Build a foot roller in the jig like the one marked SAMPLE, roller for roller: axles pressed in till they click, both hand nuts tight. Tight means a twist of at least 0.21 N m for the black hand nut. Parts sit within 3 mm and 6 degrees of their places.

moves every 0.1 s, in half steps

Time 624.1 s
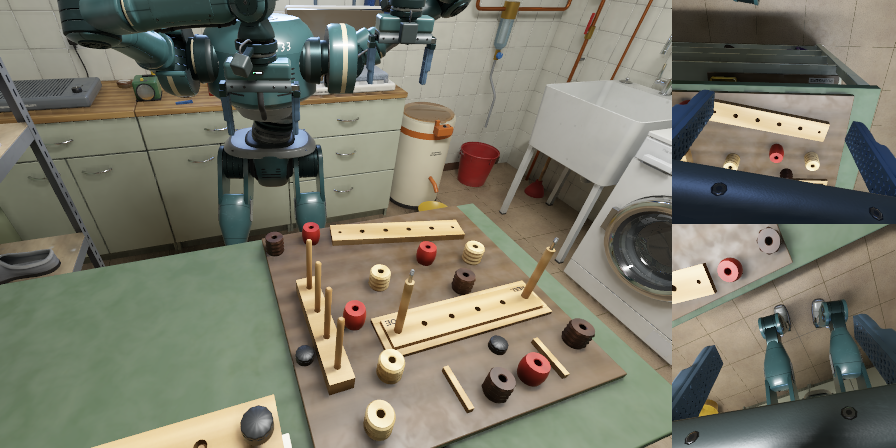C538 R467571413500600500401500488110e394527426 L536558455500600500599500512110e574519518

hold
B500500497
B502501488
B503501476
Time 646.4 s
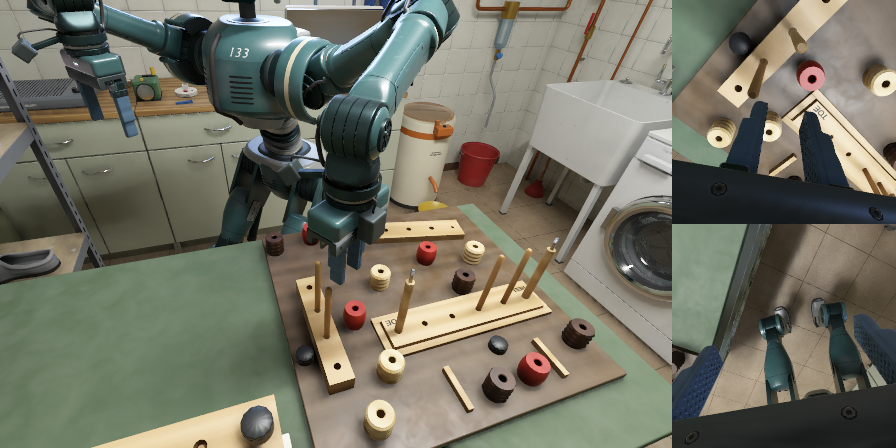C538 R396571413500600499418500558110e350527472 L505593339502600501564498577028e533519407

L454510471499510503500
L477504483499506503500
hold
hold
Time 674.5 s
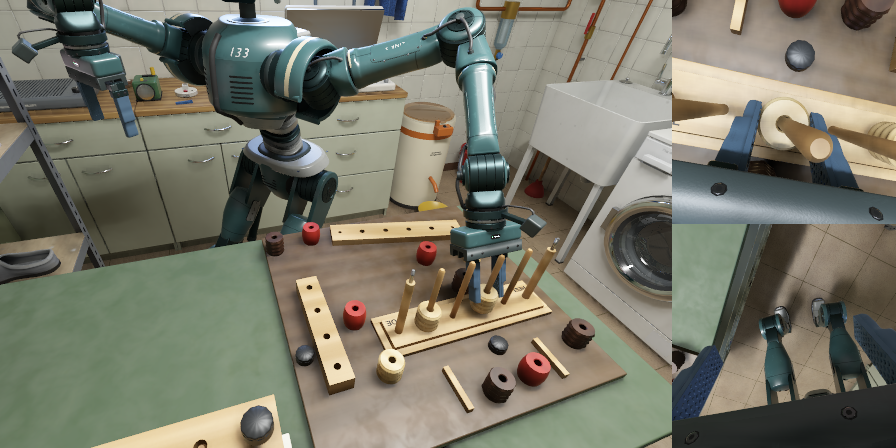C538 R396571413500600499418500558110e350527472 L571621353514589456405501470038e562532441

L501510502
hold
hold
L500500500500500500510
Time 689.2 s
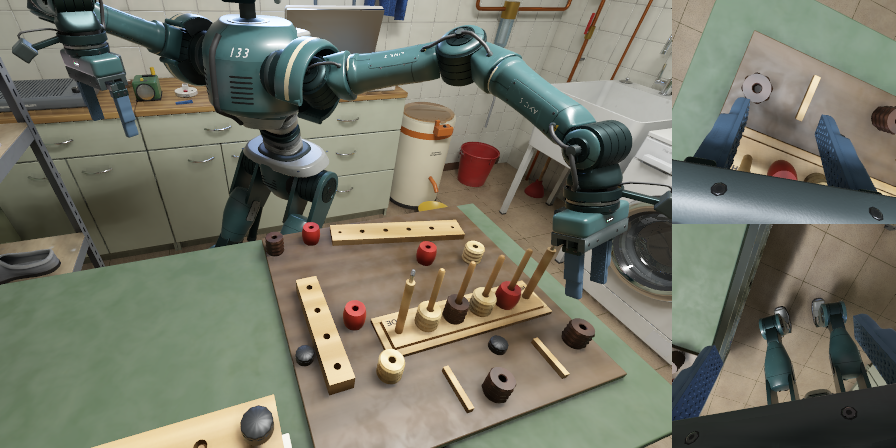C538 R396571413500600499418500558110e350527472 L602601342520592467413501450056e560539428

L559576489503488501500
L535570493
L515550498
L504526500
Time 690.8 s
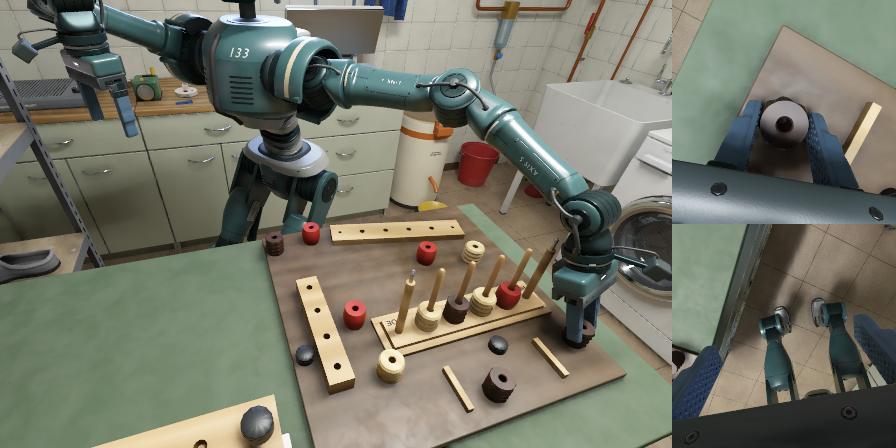C538 R396571413500600499418500558110e350527472 L610626341522593470416501445038e557553417

L499500498500500500490
hold
hold
hold
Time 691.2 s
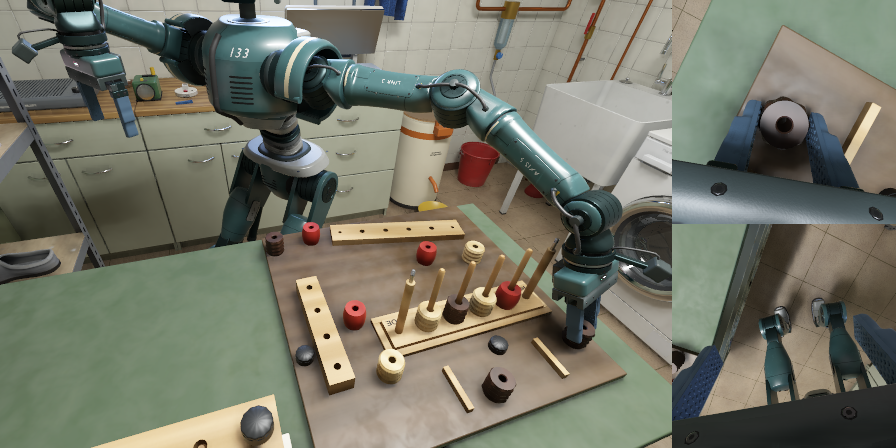C538 R396571413500600500418500558110e350527472 L610626341522593470416502445038e557553417

L500482500
L498460501
L492432507
L484414512e513454539
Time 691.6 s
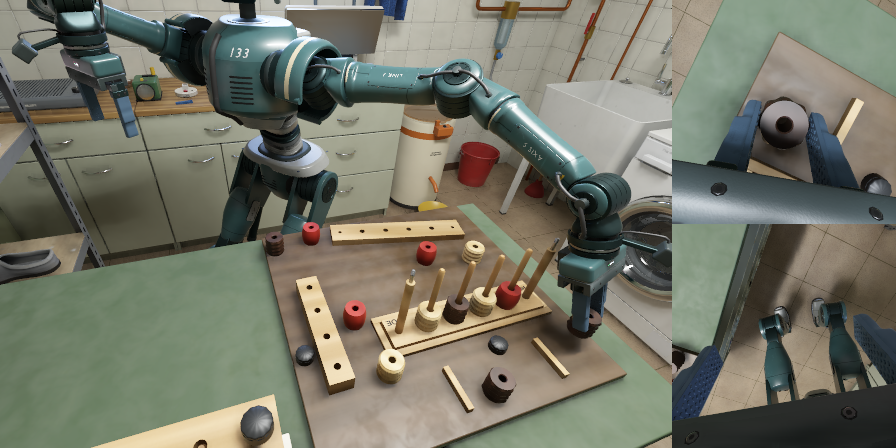C538 R396571413500600500418500558110e350527472 L609616342522593470416502445038e558549420

L473406518e513444550
L465408523
L457412529
L452414532
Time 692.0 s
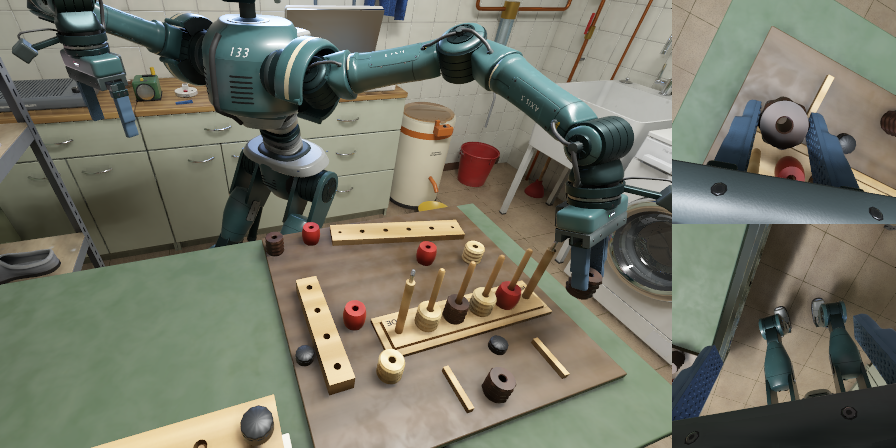C538 R396571413500600500418500558110e350527472 L601597347522593469416502445038e560536431

L450418533
L448424534
L443446537
L442470540
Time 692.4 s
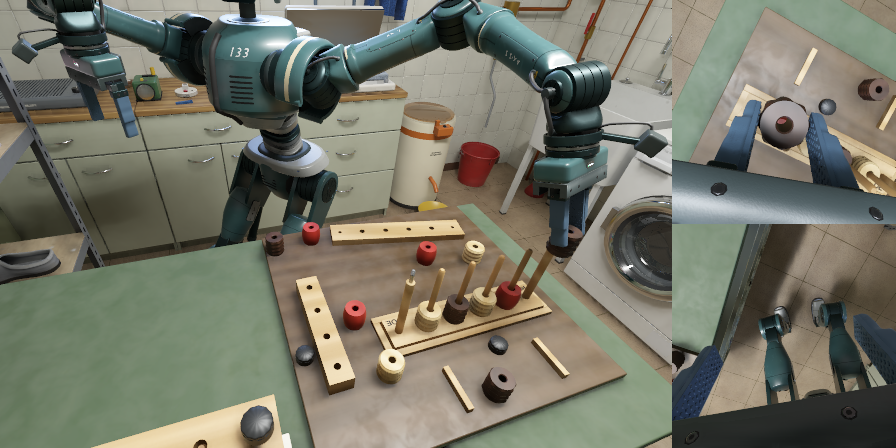C538 R396571413500600500418500558110e350527472 L590583354522593469416502445038e558524442

L452498532
L466514524
L482516513
hold
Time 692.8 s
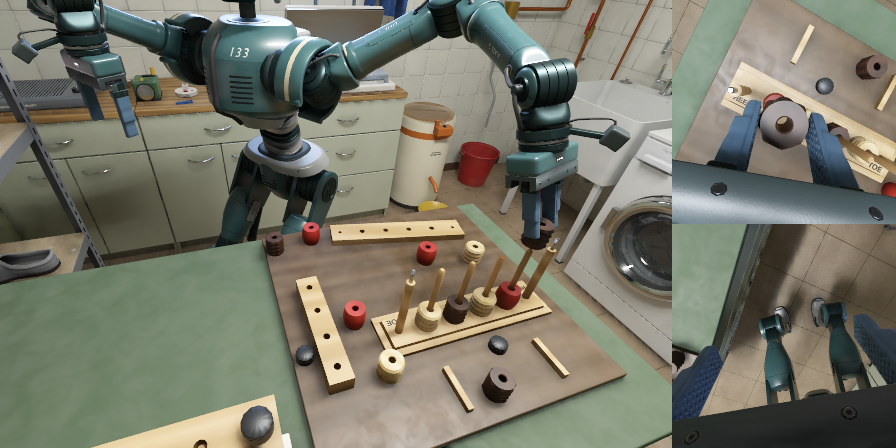C538 R396571413500600500418500558110e350527472 L584585358522593469416501445038e557519448

hold
hold
L503512498
L505524497
L502532496
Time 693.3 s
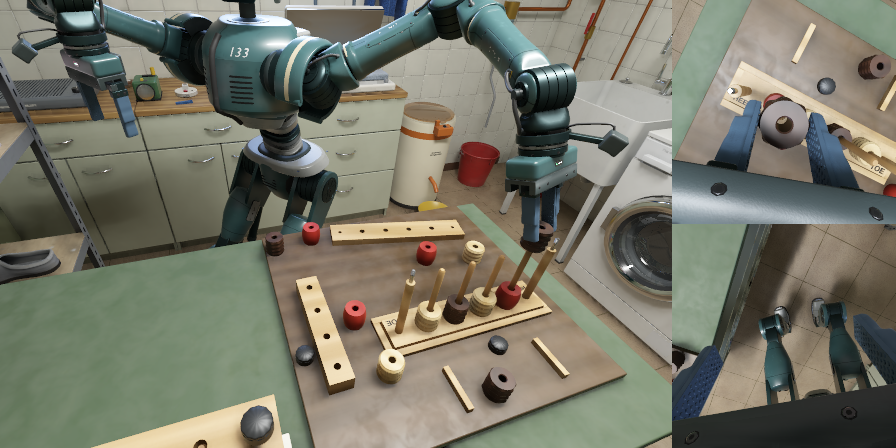C538 R396571413500600499418500558110e350527472 L585587358521593469416501445038e557520447

L499538498
L500552500e509520492
L501568502
L500578500
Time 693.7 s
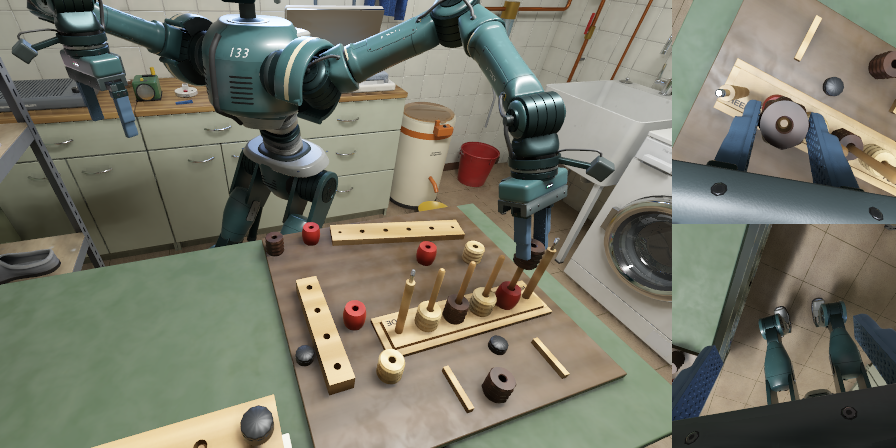C538 R396571413500600500418500558110e350527472 L585598358521593469416501445038e559524445

L500578500
L500564500
L501544502
L501522502
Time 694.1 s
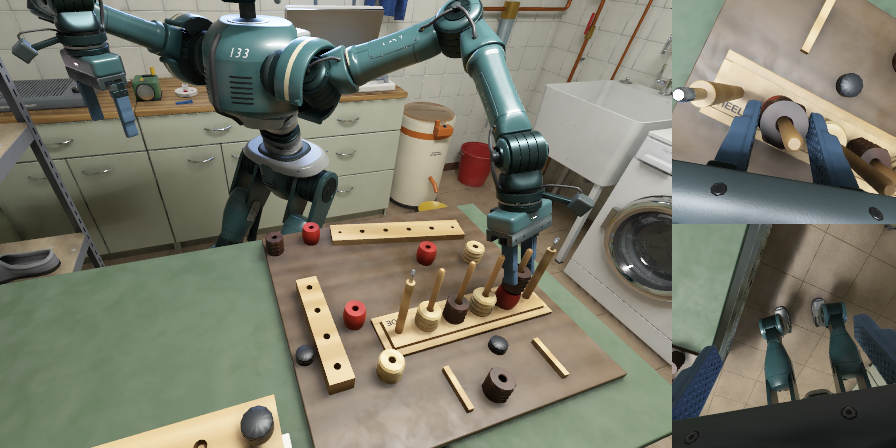C538 R396571413500600499418500558110e350527472 L585611358521593469416501445038e560527442

hold
hold
hold
L502500499502500499510
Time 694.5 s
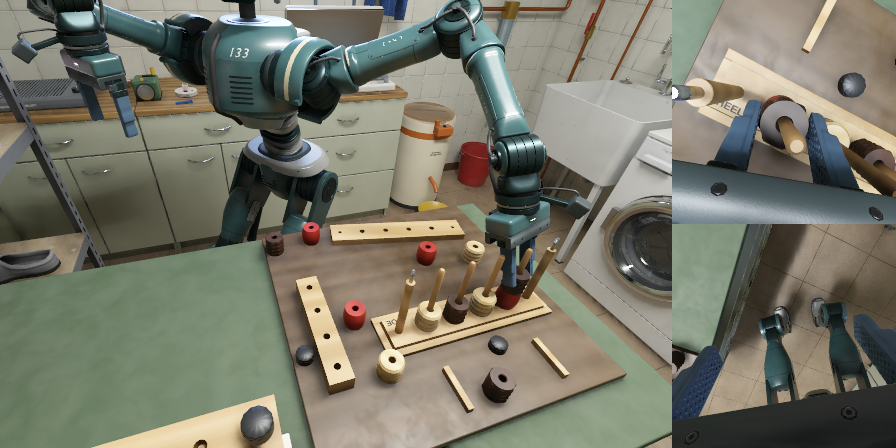C538 R396571413500600499418500558110e350527472 L585612358522593469416501445039e560527441

L502496499502500499507
L500478500
L499458505501502502500
L491444521504506502500
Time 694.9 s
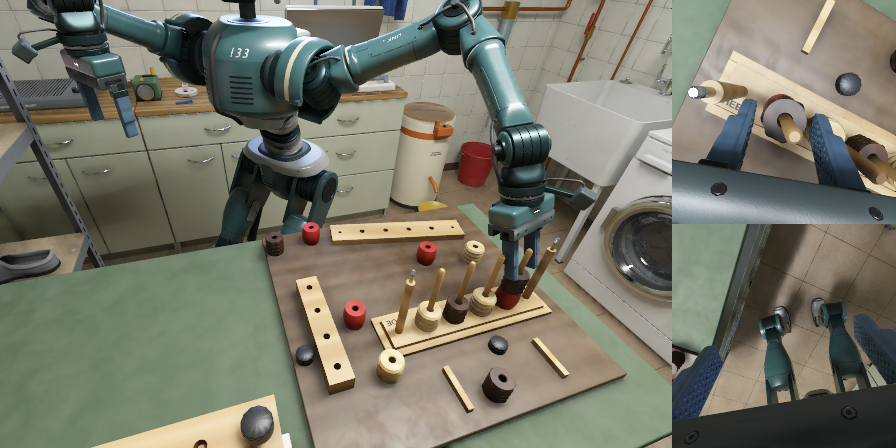C538 R396571413500600500418500558110e350527472 L585606359521593470416502446045e559526443

L483446538507512505511
L474474563514520508500
L467508579518528511500
L459532581520530511500e506506550
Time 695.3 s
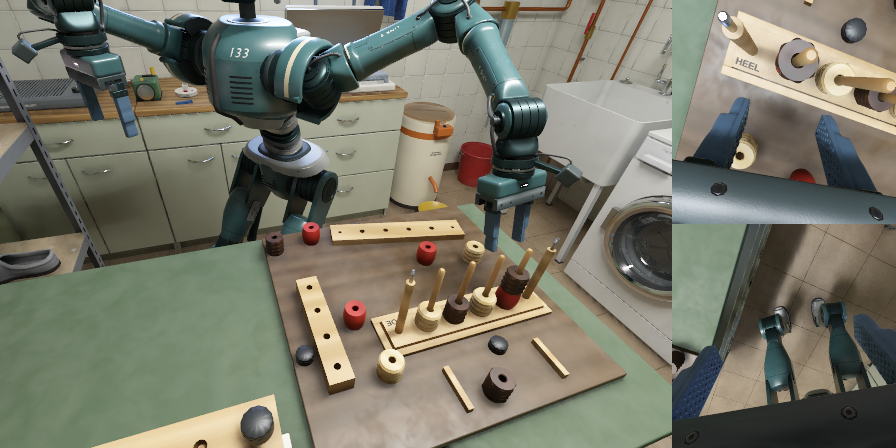C538 R396571413500600500418500558110e350527472 L579603372512597477408501460056e559523453

L451540575521530509500e505506536
L437540564522530506500
L430538554522530506500
L424536544522528506500
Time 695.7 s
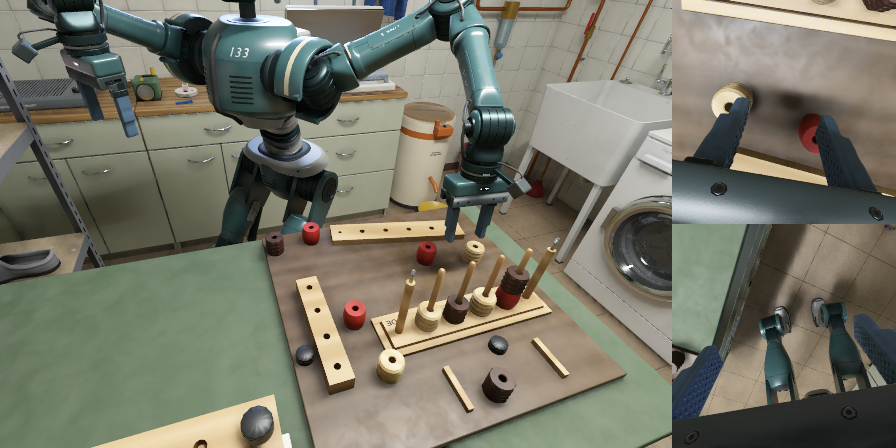C538 R396571413500600500418500558110e350527472 L566611385504599490402502481056e559523458

L424536537521526504500
L439528526515520503500
L459518517510514501500
L478508510505508501500
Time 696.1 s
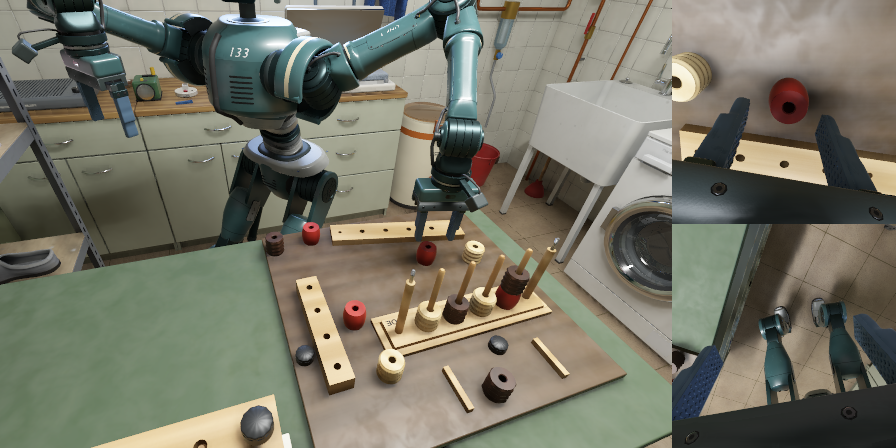C538 R396571413500600500418500558110e350527472 L554616390502600500400502494056e558522454

hold
hold
hold
L500520500
L500538500e508520482
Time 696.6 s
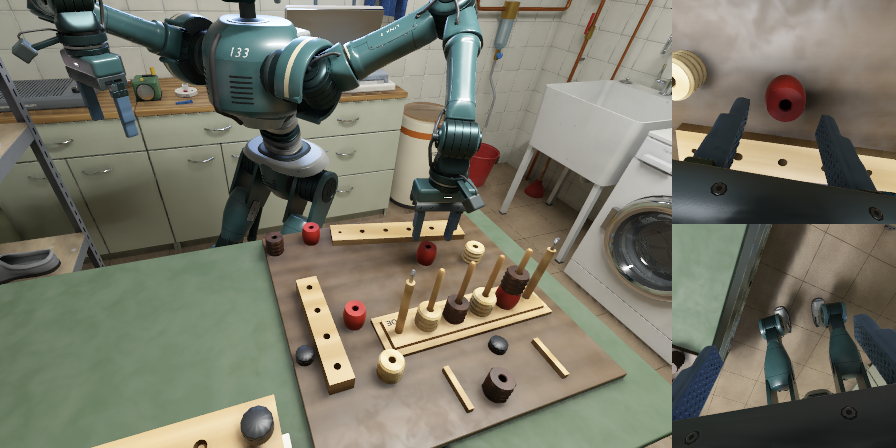C538 R396571413500600499418500558110e350527472 L554618390501600500400501495056e559522453

L500548500
L499542498500500500460
L500526500502500499460
L500510500500500500460
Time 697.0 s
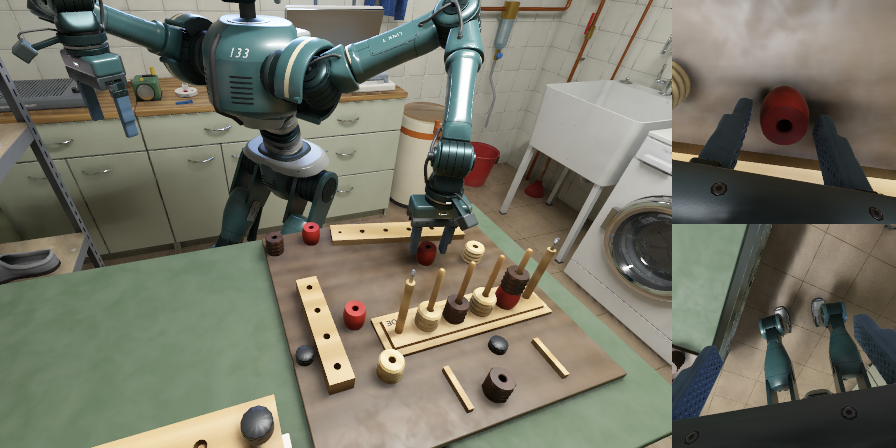C538 R396571413500600499418500558110e350527472 L554626390501600501400501495048e560525449

L500502500500500500460
L500500500500500500461
L500500500
hold
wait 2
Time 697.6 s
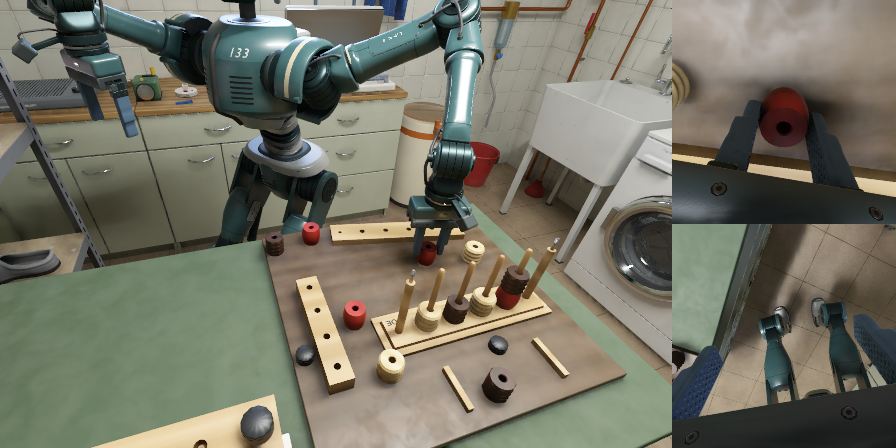C538 R396571413500600499418500558110e350527472 L554626390501600501400501495038e560525449

L500480496
L501458490500504500500
L504436470500512500500
L503424452500520500500
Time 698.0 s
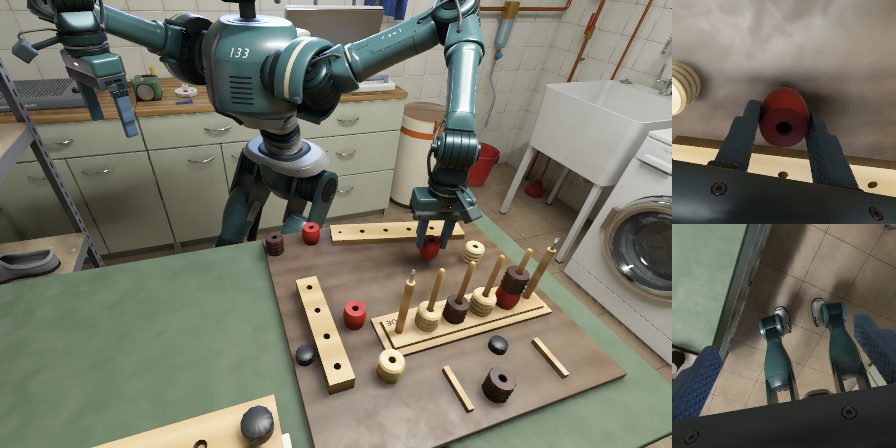C538 R396571413500600499418500558110e350527472 L554619388501600501400501498038e559524451

L505414440500524500500
L506412439500526500500
L505412437500526500500e502510471
L505414437500524500500
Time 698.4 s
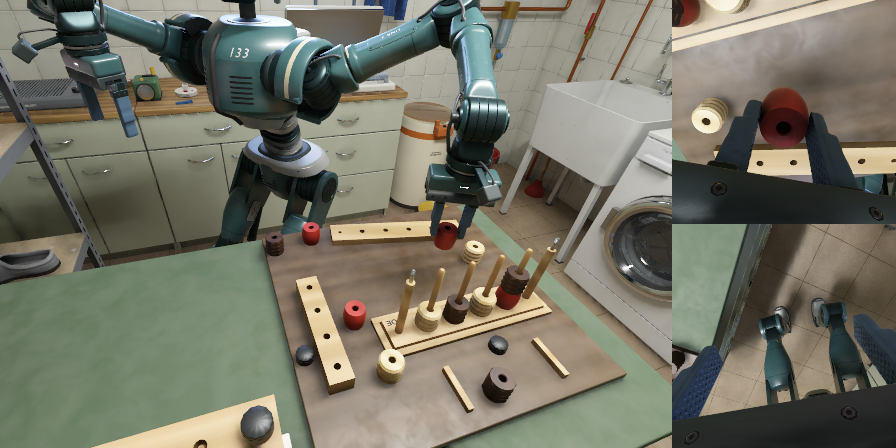C538 R396571413500600499418500558110e350527472 L555600375501600501401501516038e559524447

L505414437500526500500
L506420434500526500500
L506442423500528500500
L507472415500528500500
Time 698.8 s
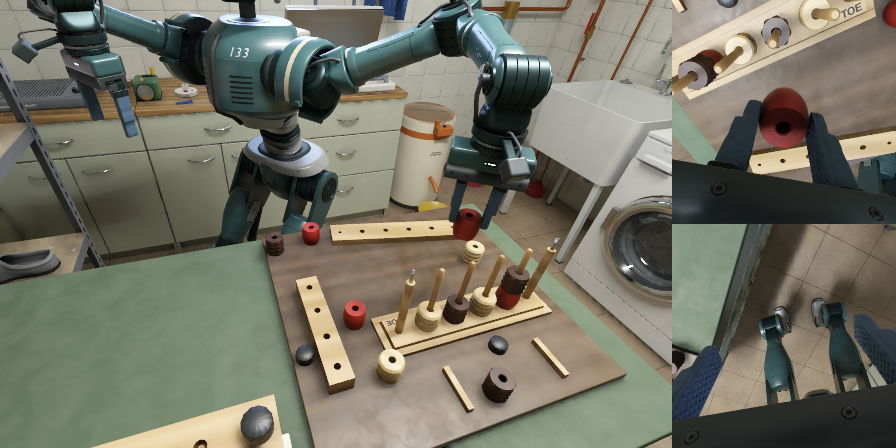C538 R396571413500600499418500558110e350527472 L556584361501600501406500535038e558527435

L507502432500522500500
L505516453499514498500
L503512477
L502504492
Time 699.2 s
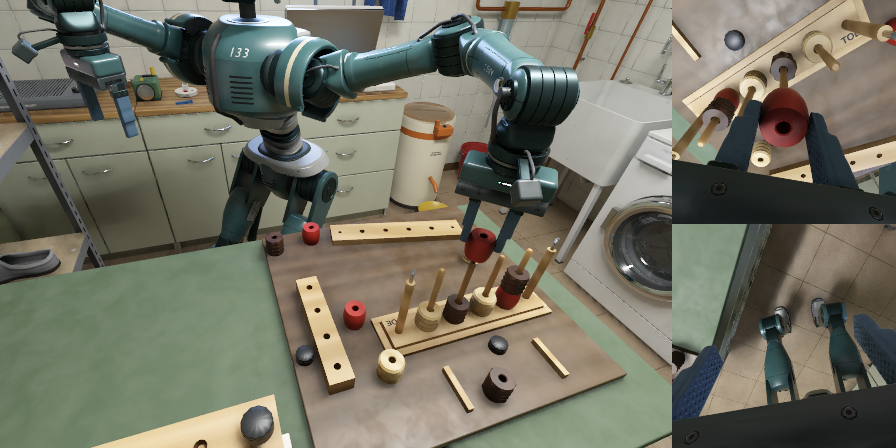C538 R396571413500600499418500558110e350527472 L557585350501600502411500545038e556532425

hold
hold
L499514498
L499530498
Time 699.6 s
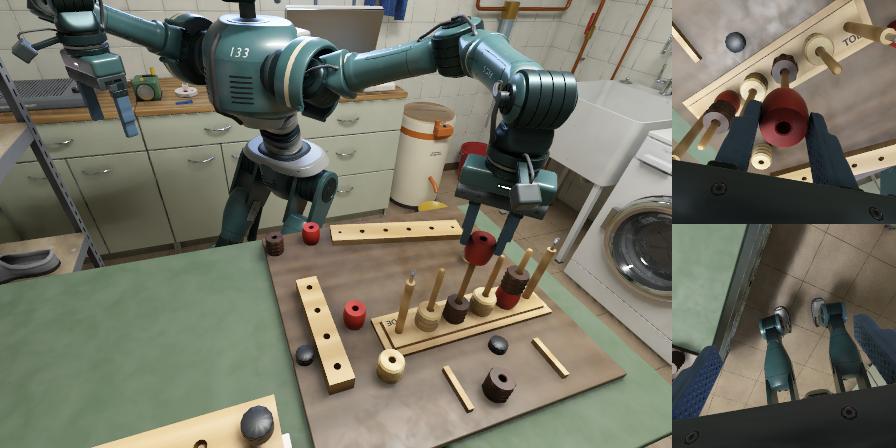C538 R396571413500600499418500558110e350527472 L557587350502600501411501545038e556532425

L500548500
L500560500
L500580500
L500594500
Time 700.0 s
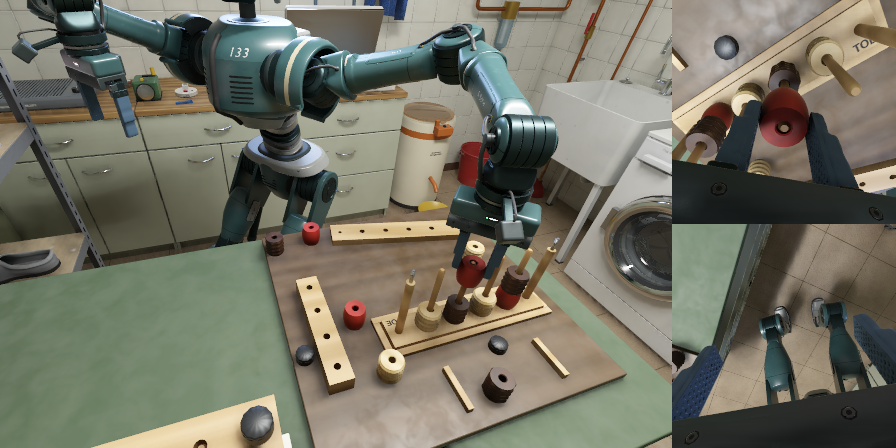C538 R396571413500600499418500558110e350527472 L557601350502600501411501545038e557535424

L500586500
L500562500
L500532500498500501500
hold
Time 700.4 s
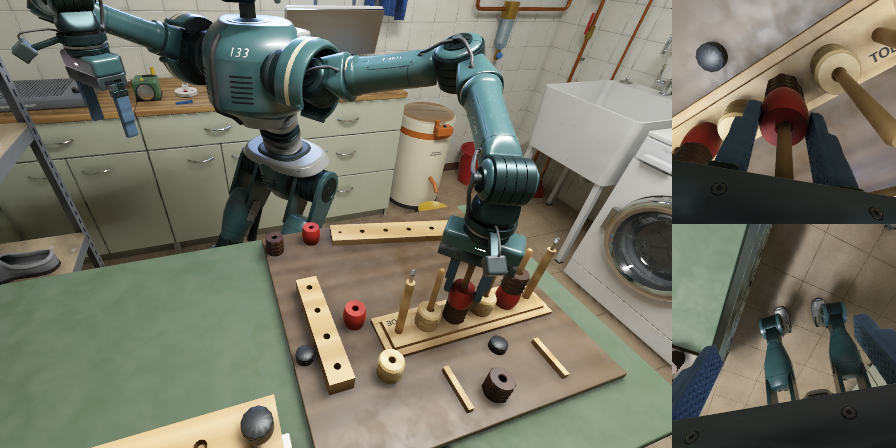C538 R396571413500600499418500558110e350527472 L557612350501600501411501545038e557539422

hold
hold
L500500500500500500510
L500496500500500500507
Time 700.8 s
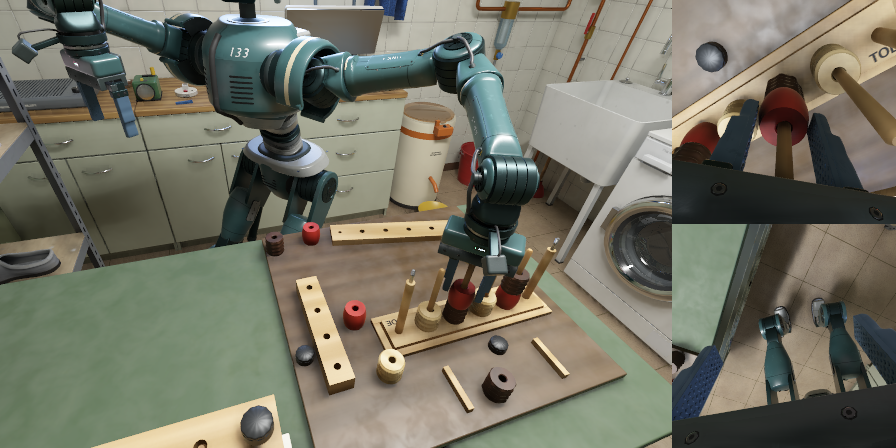C538 R396571413500600500418500558110e350527472 L557612350501600501411501545047e557538422

L500478500
L500454500
L500426500
L497410502
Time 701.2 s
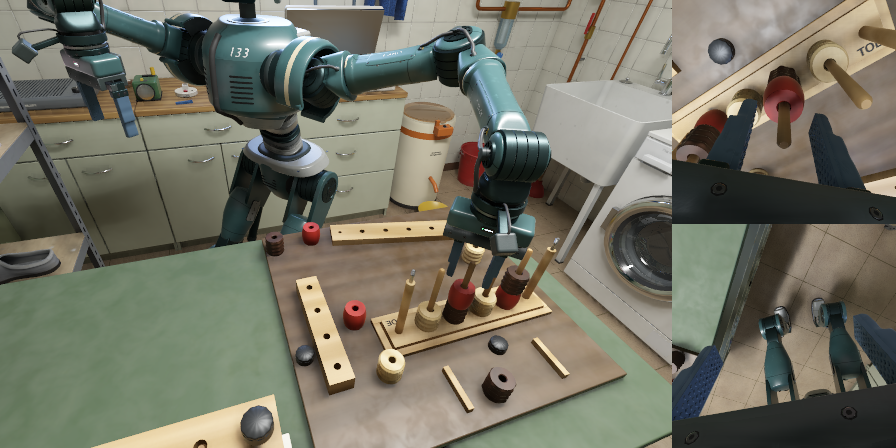C538 R396571413500600500418500558110e350527472 L557601350501600500411501545045e557536424

L483414510502502499500e498480513
L461434520502504499511e500480516
L437472534503506498500
L418508545504506500500
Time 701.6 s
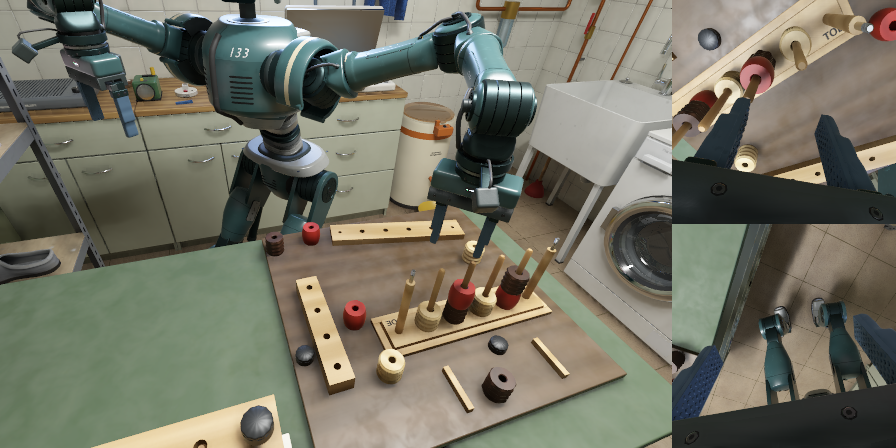C538 R396571413500600500418500558110e350527472 L547591355502600502412501548056e557531428

L410528547504508500500
L408532548503508498500
L407534551505508497500
L409532550506508499500
